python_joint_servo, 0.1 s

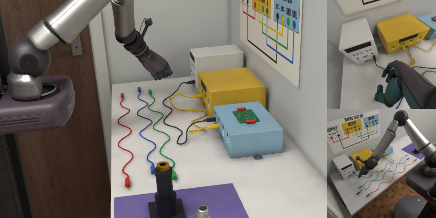R joints -8 53 52 108 75 -46 -4, 453 394 93, 9 66 -75, 77 -52 -36, 12, tips 17 28 106, 17 66 108, 6 43 74, -10 40 66, -21 39 59. Torso joints 684. Base. Camera 343 -1234 608, 6 92 -38, 99 -10 -7
arm.servo_j([-0.144, 0.931, 0.914, 1.880, 1.311, -0.809, -0.066])
arm.gripper.move(0.012)
arm.move_thumb(0.017, 0.028, 0.106)
arm.move_index(0.017, 0.066, 0.108)
arm.move_middle(0.006, 0.043, 0.074)
arm.move_ring(-0.010, 0.040, 0.066)
arm.move_little(-0.021, 0.039, 0.059)
torso.move(0.684)
base.move(0.000, 0.000, 0.000)

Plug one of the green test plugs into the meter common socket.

arm.servo_j([-0.114, 0.935, 0.905, 1.917, 1.274, -0.701, -0.231])
arm.gripper.move(0.013)
arm.move_thumb(0.017, 0.027, 0.107)
arm.move_little(-0.021, 0.039, 0.060)
